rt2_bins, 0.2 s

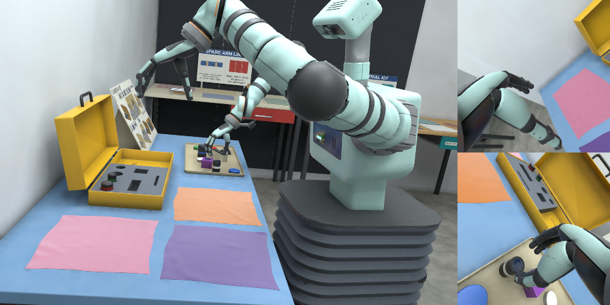R 328 -421 83, 0 1 -100, 97 25 0, 45, tips 13 10 104, 18 69 106, 4 68 106. L 549 152 371, 0 0 -100, -100 0 0, 81, tips 13 10 103, 18 -89 104, 3 -90 105. Base. Camera 566 955 488, -19 -94 -28, -98 17 11

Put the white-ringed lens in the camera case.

0 128 128 125 128 128 128 113 128 128 128 128 128 128 128 128 128 128 128 128 128 128 128 0 128 128 128 128 128 128 128 128 128 128 128 128
